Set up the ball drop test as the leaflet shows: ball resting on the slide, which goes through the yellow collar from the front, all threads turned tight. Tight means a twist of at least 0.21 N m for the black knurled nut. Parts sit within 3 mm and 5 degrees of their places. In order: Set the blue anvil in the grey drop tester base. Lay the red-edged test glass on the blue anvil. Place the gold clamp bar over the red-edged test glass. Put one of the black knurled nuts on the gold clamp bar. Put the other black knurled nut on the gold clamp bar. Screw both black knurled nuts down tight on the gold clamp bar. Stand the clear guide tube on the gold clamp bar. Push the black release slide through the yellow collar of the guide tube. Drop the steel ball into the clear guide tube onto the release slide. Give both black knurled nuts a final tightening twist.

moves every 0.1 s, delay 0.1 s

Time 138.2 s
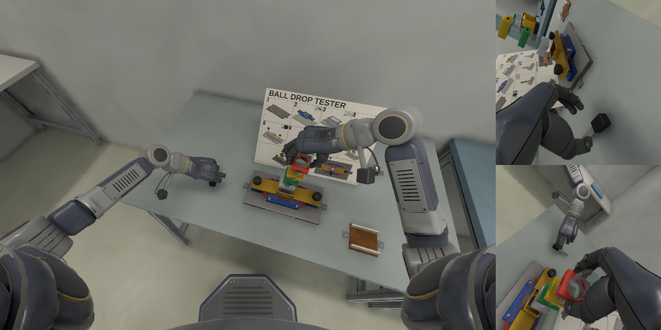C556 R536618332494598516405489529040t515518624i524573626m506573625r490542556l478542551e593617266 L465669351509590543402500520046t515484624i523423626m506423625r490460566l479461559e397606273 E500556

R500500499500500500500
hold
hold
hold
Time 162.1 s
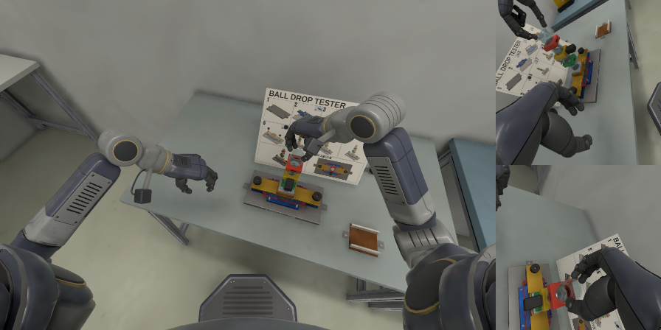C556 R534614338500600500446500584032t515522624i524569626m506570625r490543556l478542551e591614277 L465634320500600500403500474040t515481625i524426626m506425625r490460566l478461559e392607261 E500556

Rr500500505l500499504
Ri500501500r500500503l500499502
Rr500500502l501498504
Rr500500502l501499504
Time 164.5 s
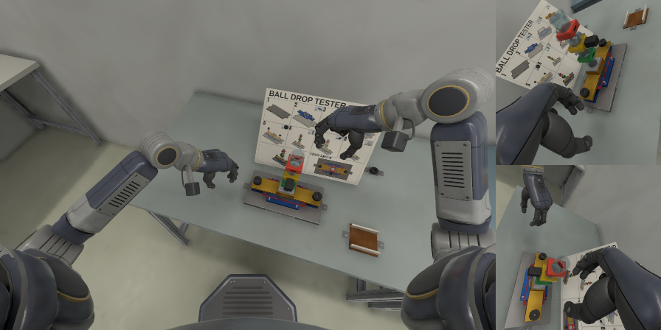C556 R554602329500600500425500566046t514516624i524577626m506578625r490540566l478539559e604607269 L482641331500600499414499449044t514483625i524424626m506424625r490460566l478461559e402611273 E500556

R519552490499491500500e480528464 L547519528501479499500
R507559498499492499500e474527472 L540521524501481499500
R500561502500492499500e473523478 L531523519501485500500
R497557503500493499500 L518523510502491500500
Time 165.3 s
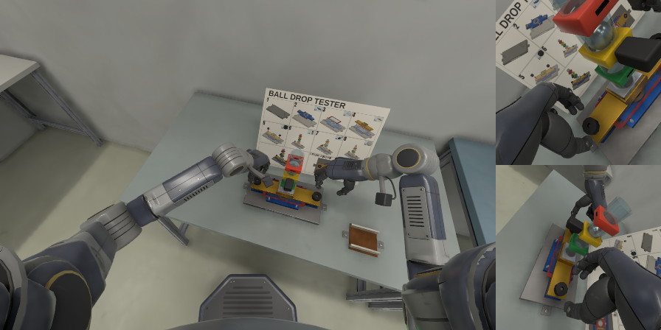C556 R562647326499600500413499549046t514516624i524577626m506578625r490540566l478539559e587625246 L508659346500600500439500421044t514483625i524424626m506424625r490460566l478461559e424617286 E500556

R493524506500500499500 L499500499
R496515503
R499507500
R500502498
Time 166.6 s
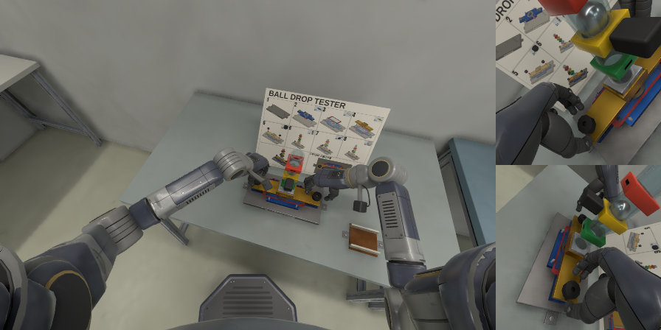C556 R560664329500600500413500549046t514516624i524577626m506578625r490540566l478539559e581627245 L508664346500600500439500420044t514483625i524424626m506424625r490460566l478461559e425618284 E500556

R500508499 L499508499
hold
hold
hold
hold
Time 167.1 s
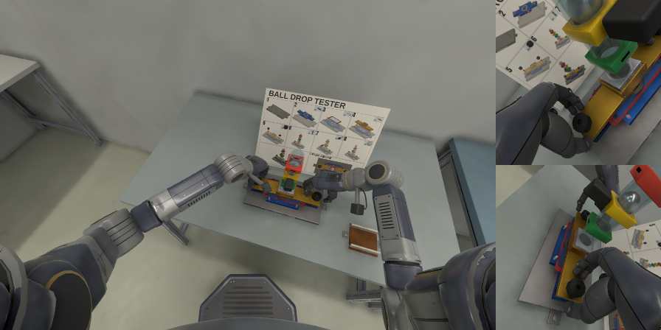C556 R560667330500600500413500549046t514516624i524577626m506578625r490540566l478539559e579628245 L508667346500600500439500421044t514483625i524424626m506424625r490460566l478461559e425619283 E500556

Rt501505500i500495500m500496500 Lt501495500i500505500m500504500
Rt501512500i500487500m500488500 Lt501487500i500512500m500512500
Rt500512500i500487500m500488500 Lt500487500i500512500m500512500
Rt500511500m500488500 Lt500489500i500508500m500511500
Rt500499500i500498500m500495500 L500499499t501494498i500501499m500499499
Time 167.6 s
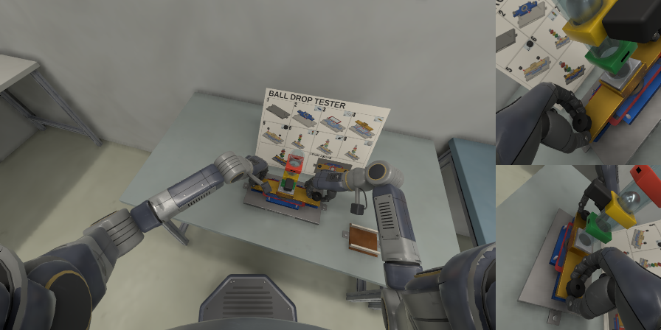C556 R560667330500600500413500549026t515525625i524566626m506567626r490540566l478539559e579628245 L508667346500600500439500421025t515474625i524434626m506435625r490460566l478461559e425619283 E500556

Rt501506498i499494498m500498498 Lt502483494i499506497m500502497r500500497l501500498
Rt502519494i498489497m500493496r500500498l501500498 Lt503473489i498511495m500507495
Rt503530489i497485495m500488494r500500497 Lt503473490i498512496m499509496r500500497l501500497
Rt503532488i497484494m500487494r500500497l501500497 Lt503474490i498513496r500500497
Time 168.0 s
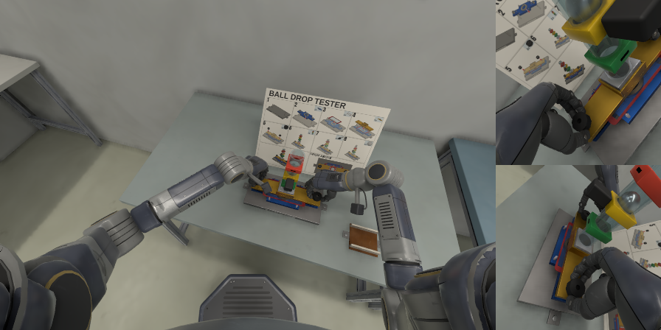C556 R560667330500600500413500549023t515526624i524565626m506565625r490540565l479539558e579628245 L508667346500600500439500420022t515472624i524434625m506435623r490460563l479461557e426619283 E500556

Ri497482494m499486494r500500497 Lt504471489i498516495m499511496l500500498
R499499499500501500500r500500497l501500498 L500498500500501499500m500511496r500500497l500500498
R499499499500507500500r500500497l501501498 L500498500500507499500r500500497l500499498e495493508
R499499499500514500500i498483494m500487495r500500497l500500498 L501498500500514500500
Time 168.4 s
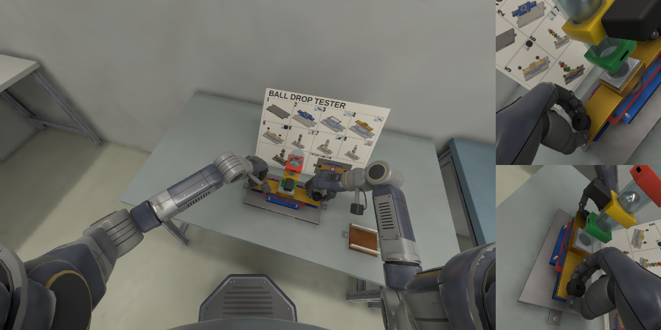C556 R560667329500600500414500551022t514527624i523564626m506564625r490540561l479539556e579628245 L508667346500600500438500422022t515472624i524434625m505436624r491460560l479461555e425619283 E500556

R499499500501517500500t505529489m500488495l500500498 L501498500500517500500r500499498l500499498
R500499500501516500500t507529490i498485495r500501497l500500498 L501498499500516499500
R500499500500510500500t509528490i497486495l500501498 L501498498500510499500t500470488m500508497r499499498l500499498
Ri497487496 L502498498500504500500
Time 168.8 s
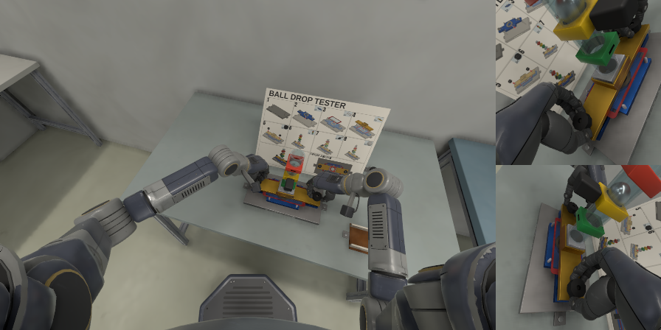C556 R560667329500600500427500569021t509527624i525562625m506565625r490540558l479540553e568631241 L508667346500600500422500437021t519472624i523434625m505438623r491459558l479459552e422615288 E500556

Rt512527491i497488496m499488495r500501499l500501499 Lt497471489i498517495r499499499l500499499
R501499500501501500500l500501499
Rt512526492m500489496r499501499
Rt513526492r499501499 Lt496471489r500498499
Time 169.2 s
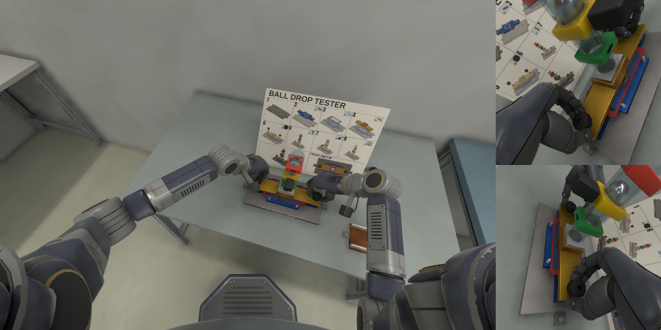C556 R560667329499600500428500569022t510527624i524563625m506565625r490541557l478541551e567632240 L508667346500600500421500438021t519472624i523434625m505438624r490458556l478458551e422614288 E500556

R500499500500502500500r500502499 L502499498500502499500
R500499500500508500500t513525492 L502499498500508500500t495471489
R500499500500515500500i498489496r500501500 L502499498500515500500
R500499500501518499500 L502499498500518500500t494471488m501507497
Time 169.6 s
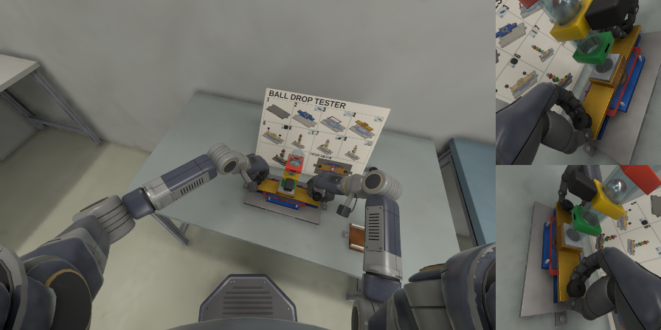C556 R560667329499600500433500574022t510526624i524563625m507565625r490543556l478541551e564632240 L508667346500600500417500444021t520472624i522433625m505439623r490457556l478458551e421613289 E500556

R501499500501517499500t515525491 L502499498500517500500
R501499500500511500500 L502499497500512499500t490471488m501505498e499492509
R502499500500505500500
Rt510527491m498488495 Lt488472489i500519494
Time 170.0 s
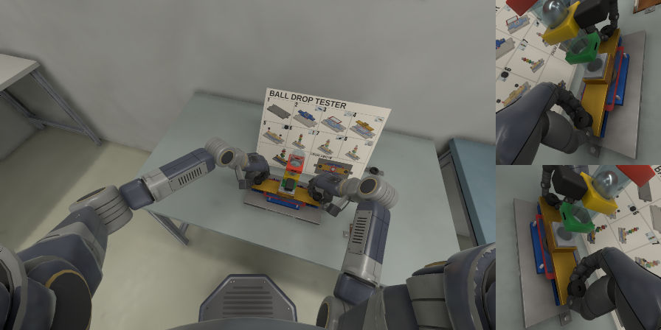C556 R560667329500600500448500585021t515526624i525561625m507565625r490543556l478541551e548633240 L508667347501600500408501460020t522471624i522432626m506439623r490457556l478458551e421609293 E500556

hold
R501500499500500500500 L501499499500500500500t487472489m500504498
Rt510528490m499487494
Lt486472488i499518494
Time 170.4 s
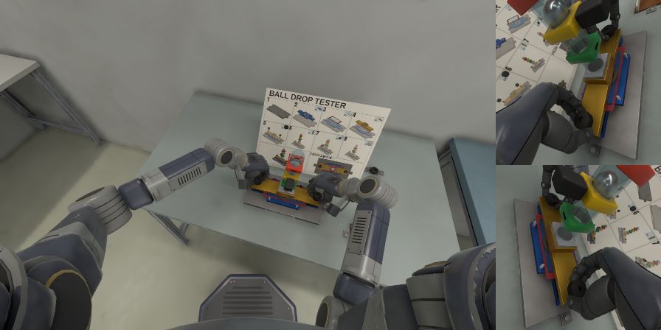C556 R560667329500600500447500585021t515527624i525561625m506565625r490543556l478541551e547633240 L508667347501600500409501459021t521472624i523432626m506439623r490457556l478458551e421609293 E500556

hold
R500500499500500500500 L500500499500500500500
hold
hold
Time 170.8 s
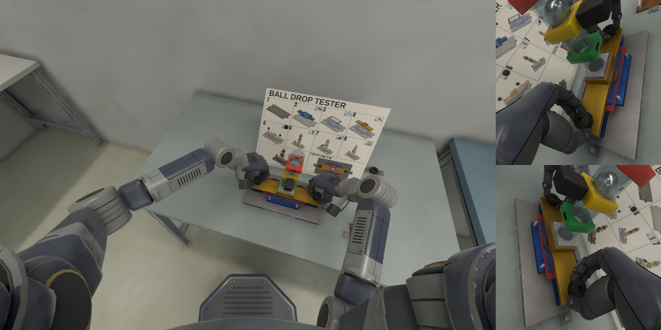C556 R559667329499600500447500585021t515527624i525561625m506566625r490543556l478541551e548633240 L508667347501600500410501457021t519472624i524432626m506439624r490457556l478458551e420610293 E500556

Lt488472488
Rt510525492 Lt490473489i498517494
Rt505513497i499495499m500494498 Lt495487496i499508498m500502499
Rt500499500i500501500m500500501 Lt500501500i501500500m500499500
Rt500499500i500502500m500502500 Lt500502500i501499500m500498500
Rt500498500i500503500m500503500 Lt499503500i500497500m500497500
Rt500497500i500504500m500504500 Lt499503500i500496500m500496500
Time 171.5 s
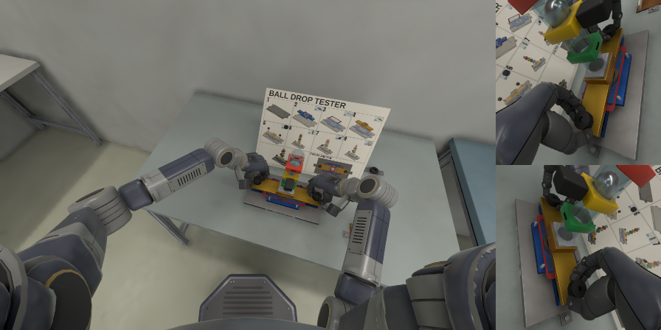C556 R559667329499600500447500585024t514525624i525562625m506567626r490543556l478541551e548633240 L508667347501600500409501458025t520474624i524431626m506438624r490457556l478458551e420610293 E500556

Rt501492500i500511500m500508500r500498502l500499501 L500499499t498508500i500492500m500489501r500502502l500501502
Rt501492500i499512500r500497504l500499503 Lt497508500i500495500m500489501r500501504l501502503
Rt500495500r500498507 Lm500491501r500502507l501502506
Rl501499506 Lt498502500l500501504
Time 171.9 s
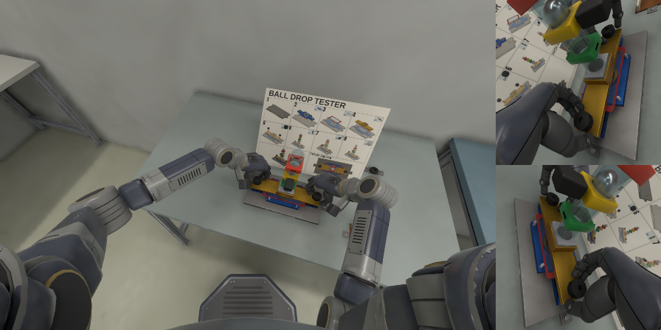C556 R559667329499600500447500585040t515519624i525573625m506574625r490541558l478541552e547633240 L508667347501600500409501458040t518481624i524424626m506428624r490458558l478459553e420609293 E500556

Rr500500503l501500503 Lr500500504
R500498499500501500500r500500502l500500503 L501499498500501500500t499500500r500500502l500500502
R501497500501502500500r500500502l500500502 L502497496500503500500r500500502
R501491500r500500502 L502491496500503501500
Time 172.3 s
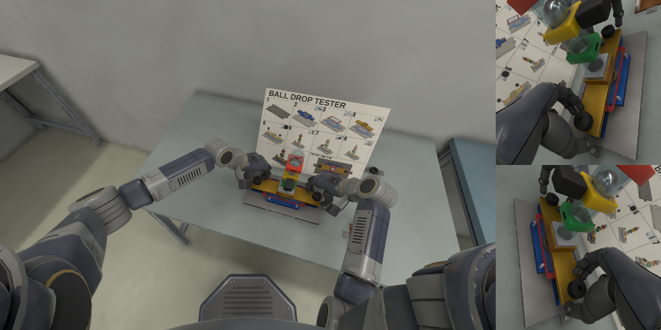C556 R559667329499600499448500585044t515517624i524577625m506576625r490540563l478540557e547633240 L508667347501600500409501459044t516483624i524424626m506424625r490459564l478460557e420609293 E500556

R501484499r500500502 L500483498r500500501l501500501
R502477496500500499500 L497477498r500501501
R505473493l501499501e516500501 L492473497
R512470485 L482470494l500500501
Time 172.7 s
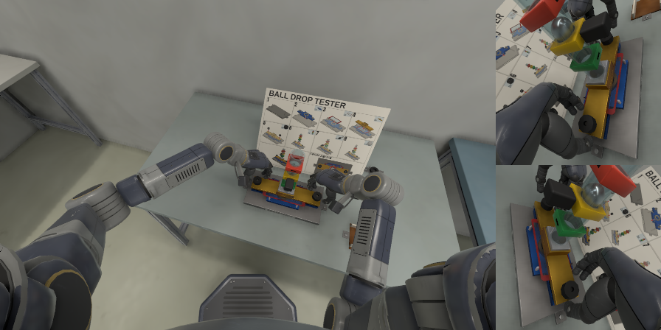C556 R560661329500600500449500586044t515517624i524577625m506576625r490540566l478540559e552633240 L508661346500600500408500462044t516483624i524424626m506424625r490459565l479461559e419607294 E500556

R520468475 L468468491e473492490
R525469470 L462469488e470491486
R523472470 L464472488e473492485
R520477475 L471477490e479494487
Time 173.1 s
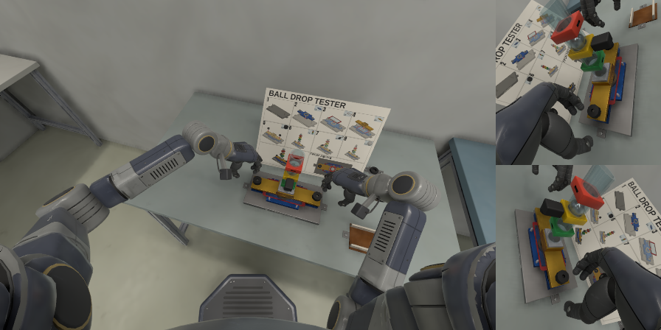C556 R568647320500600501449500586044t515517624i524577625m506576625r490540566l479539560e553633240 L496647343500600501408500461044t516483624i524424626m506424625r490460566l478461560e408604290 E500556

R516483482e512500502 L478483493499500500500e485495490
R511489488e508499503 L485488496
R506494493e505499502 L492493498
Re503500501
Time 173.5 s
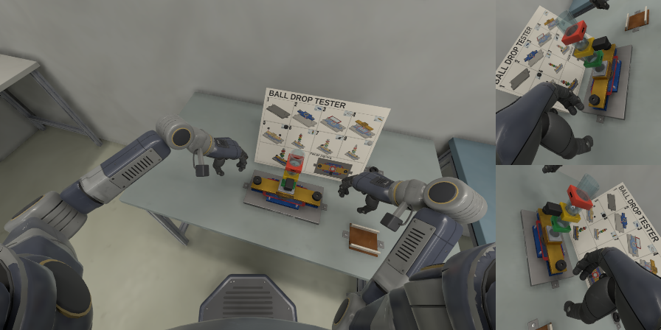C556 R575639312500600501449500586044t515517624i524577625m506576625r490540566l479539560e557633241 L486639340500600500408500461044t516483624i524424626m506424625r490460566l478461560e401602285 E500556

R500499498 L499499499
hold
hold
hold
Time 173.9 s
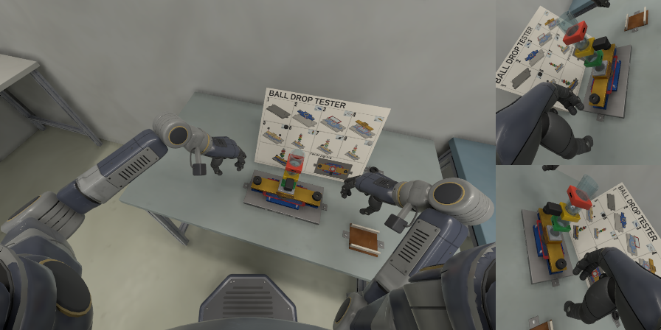C556 R576638311500600500449500586044t515517624i524577625m506576625r490540566l479539560e557633241 L485639340500600500408500461044t516483624i524424626m506424625r490460566l478461560e401602285 E500556

hold
hold
hold
hold
